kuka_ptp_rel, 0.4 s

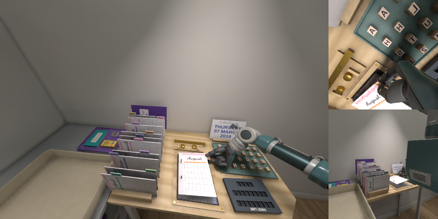R joints 64 70 -77 94 111 -70 114, 496 -237 51, 9 92 -39, -14 -37 -92, 0, tips 15 41 124, 24 54 126, 7 54 125, -10 43 56, -22 42 51. Torso joints 621. Base. Camera 141 -5 583, 84 0 -55, 0 -100 0

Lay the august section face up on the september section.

PTP_REL {A1 3.74, A2 -2.05, A3 -1.54, A4 1.99, A5 -9.66, A6 -5.62, A7 6.88}
GRIP(2.2)
SET_thumb({thumb_x -2.2, thumb_y -19.2, thumb_z 6.3})
SET_index({index_x 1.5, index_y 8.5, index_z 2.0})
SET_middle({middle_x 1.4, middle_y 11.4, middle_z 3.8})
